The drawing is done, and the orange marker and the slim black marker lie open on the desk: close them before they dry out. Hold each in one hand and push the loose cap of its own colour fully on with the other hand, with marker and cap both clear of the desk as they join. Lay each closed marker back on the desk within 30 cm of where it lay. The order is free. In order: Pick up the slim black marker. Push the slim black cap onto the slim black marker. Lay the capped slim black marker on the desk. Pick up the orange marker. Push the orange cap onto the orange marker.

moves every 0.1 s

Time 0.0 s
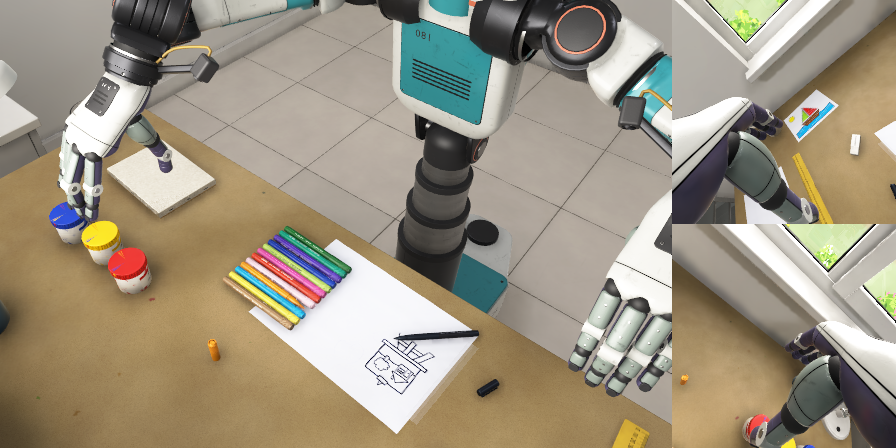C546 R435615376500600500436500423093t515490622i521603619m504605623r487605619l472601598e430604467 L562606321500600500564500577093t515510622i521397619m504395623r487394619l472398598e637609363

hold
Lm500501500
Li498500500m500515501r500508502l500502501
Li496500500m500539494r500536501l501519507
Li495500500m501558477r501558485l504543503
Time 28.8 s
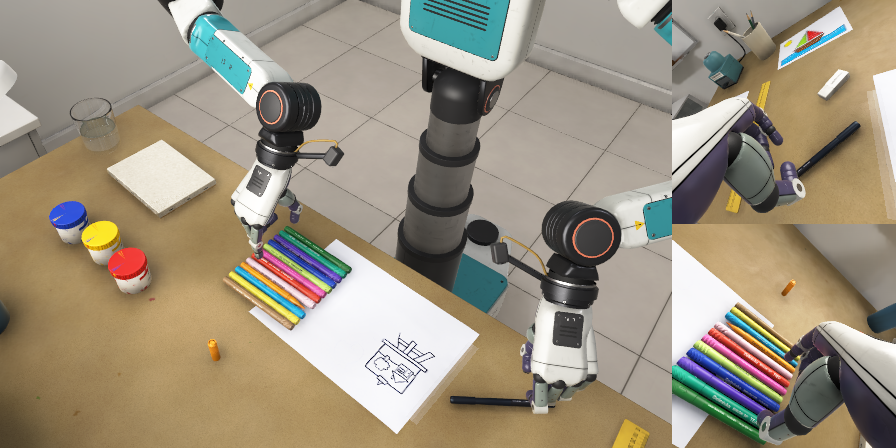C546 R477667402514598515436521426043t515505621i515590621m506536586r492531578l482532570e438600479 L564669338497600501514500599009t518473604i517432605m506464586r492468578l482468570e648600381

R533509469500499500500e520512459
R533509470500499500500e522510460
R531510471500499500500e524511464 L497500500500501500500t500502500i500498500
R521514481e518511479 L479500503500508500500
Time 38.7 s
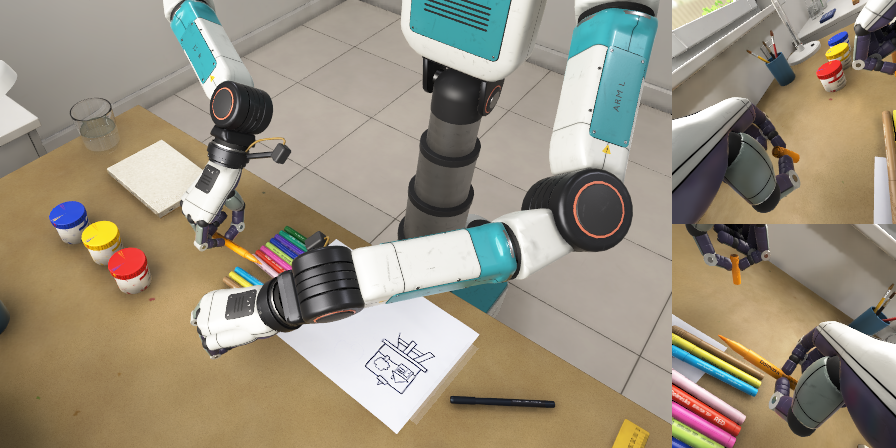C546 R455666397513599490433501425000t518538604i520556603m507533570r492528564l483531556e434596495 L463661353479597515598522499000t518464604i519443603m507467573r492471567l483469559e572618369

R506491474493501490500 L520479494510503514500t502480487i504518487m500500497l500500498
R507492474492501490500 L521479494509503514500i504517488
R507493474492501490500 L521480494509503514500m500500498r500500497
R507493474493501490500 L521480494510503515500
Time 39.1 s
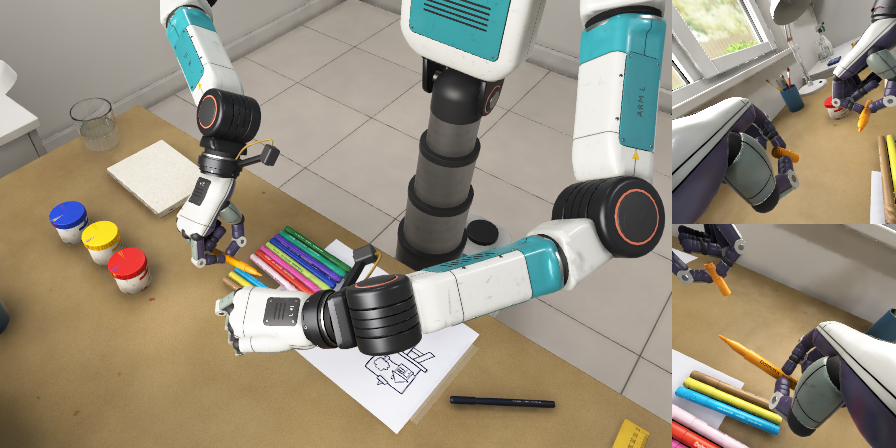C546 R458663385528594479433503426000t518538604i520556603m507533570r492528564l483531556e435598491 L472652351460587529591542499000t517464605i519443603m507467570r492471564l483469557e584621370

R508493473493500490500 L521480494510502515500
R508493473492500490500e503503487 L522480494510502514500
R508493474492501490500e504503486 L522481495510503514500
R507493474493501491500 L521481494510503514500
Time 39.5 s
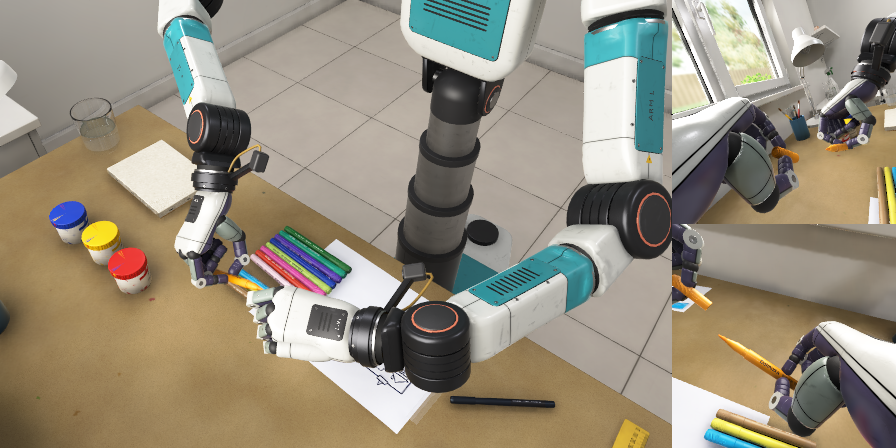C546 R462660375539587470433505426000t518538604i520556603m507533570r492528564l483531556e437600485 L479644349446574540581558503000t517464605i519443603m507467570r492471564l483469557e590625373

R507493474493501491500 L519482495509503514500t504480485
R509492478494500493500 L513487498508502512500
R510492483496500495500 L507493502507502509500
R507494490 L502496503504501505500
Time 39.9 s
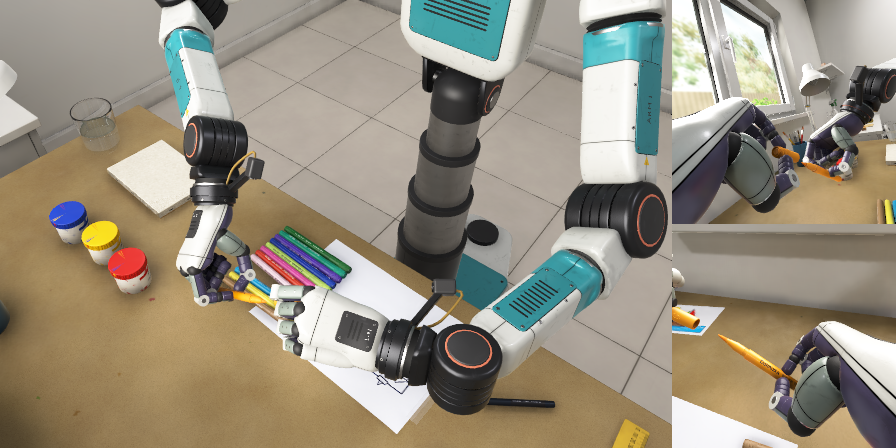C546 R466657364549579462433506426000t518538604i520556603m507533570r492528564l483531556e439602479 L485637348435557551570571509000t518464605i519443603m507467570r492471564l483469557e591628376

L501499501
hold
L500500500500501500500
hold
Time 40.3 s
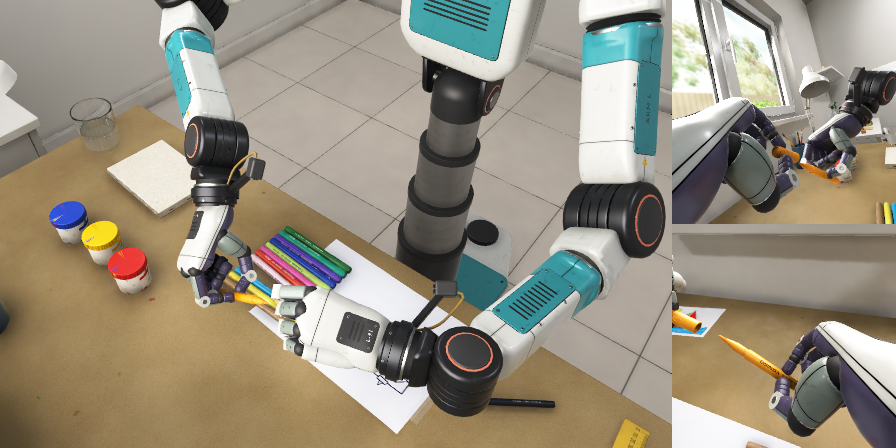C546 R466656364549579462433506426000t518538604i520556603m507533570r492528564l483531556e439602479 L485637348435556552569572509000t518464605i519443603m507467570r492471564l483469557e591629377

L500500501500500500500
hold
hold
R501497501501499502500 L497499498498503495500
